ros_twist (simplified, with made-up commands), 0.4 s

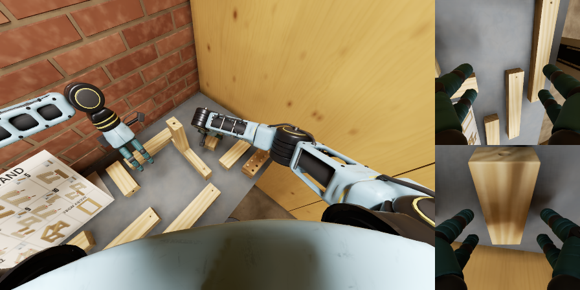R 568 -46 824, 37 -21 -91, 49 87 0, 79, tips 19 -48 131, 19 47 131, -19 48 131, -19 -48 131. L 380 221 993, -29 -21 -93, -74 -57 36, 84, tips 19 50 131, 19 -50 131, -19 -49 131, -19 50 131. Base. Camera 121 -7 1450, 51 -7 -86, -13 -99 0

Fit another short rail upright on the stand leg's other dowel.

right_twist: {linear: {x: -0.003, y: -0.005, z: -0.067}, angular: {x: -0.01, y: -0.02, z: -0.02}}
right_gripper: {position: 0.062}
right_thumb: {thumb_x: 0.000, thumb_y: 0.028, thumb_z: 0.000}
right_index: {index_x: 0.000, index_y: -0.028, index_z: 0.000}
right_middle: {middle_x: 0.000, middle_y: -0.032, middle_z: -0.001}
right_ring: {ring_x: 0.000, ring_y: 0.028, ring_z: 0.000}
left_twist: {linear: {x: 0.000, y: 0.000, z: 0.000}, angular: {x: 0.00, y: 0.00, z: 0.00}}
left_gripper: {position: 0.084}
left_thumb: {thumb_x: 0.000, thumb_y: 0.000, thumb_z: 0.000}
left_index: {index_x: 0.000, index_y: 0.000, index_z: 0.000}
left_middle: {middle_x: 0.000, middle_y: 0.000, middle_z: 0.000}
left_ring: {ring_x: 0.000, ring_y: 0.000, ring_z: 0.000}
cmd_vel: {linear: {x: 0.000, y: 0.000}, angular: {z: 0.000}}
